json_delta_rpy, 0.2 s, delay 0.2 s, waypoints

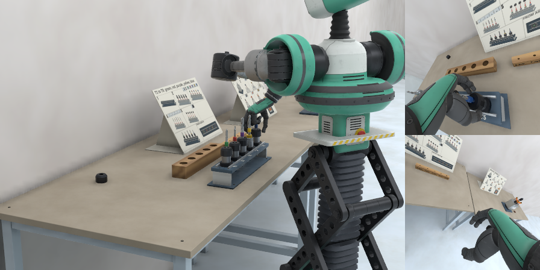R 357 -421 1061, 0 1 -100, 100 9 0, 58, tips 15 10 124, 24 83 125, 6 83 125, -10 40 66, -22 40 59. L 440 46 929, 0 0 -100, -34 -94 1, 48, tips 15 -15 125, 24 -78 125, 7 -78 126, -10 -40 66, -21 -39 60. Base. Camera -1479 1286 1473, 86 -45 -24, -46 -89 0

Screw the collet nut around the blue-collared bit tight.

{"right": {"position": {"x": -0.3, "y": 0.8, "z": 0.6}, "thumb": {"thumb_x": 0.1, "thumb_y": 0.1, "thumb_z": 0.0}, "index": {"index_x": 0.0, "index_y": -0.4, "index_z": -0.1}, "middle": {"middle_x": 0.0, "middle_y": 0.1, "middle_z": -0.1}, "ring": {"ring_x": -0.1, "ring_y": 0.9, "ring_z": -0.3}, "little": {"little_x": 0.2, "little_y": 0.0, "little_z": -0.3}}, "left": {"position": {"x": -0.1, "y": 0.6, "z": -0.7}, "rotation": {"roll": 0.1, "pitch": 0.2, "yaw": -0.2}, "grip": 0.40, "thumb": {"thumb_x": 0.0, "thumb_y": -5.2, "thumb_z": 0.0}, "index": {"index_x": 0.0, "index_y": 5.0, "index_z": 0.0}, "middle": {"middle_x": 0.0, "middle_y": 5.3, "middle_z": 0.0}, "ring": {"ring_x": -0.1, "ring_y": -0.1, "ring_z": -0.2}, "little": {"little_x": 0.3, "little_y": 0.0, "little_z": 0.0}}, "base": {"forward": 0.0, "left": 0.2, "turn_left": -0.1}}
